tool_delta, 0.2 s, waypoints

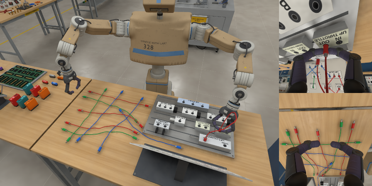R -446 729 826, 1 100 0, 40 0 92, 26, tips 0 -22 130, 0 20 130. L 412 818 556, -30 89 -34, 77 2 -64, 7, tips 0 13 130, 0 -11 131. Base. Camera 871, -3 68 73, 100 4 0

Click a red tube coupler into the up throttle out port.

R500500500500500500499t500500501i500500500 L500500498500500500493t500501500i500501500 B500500500
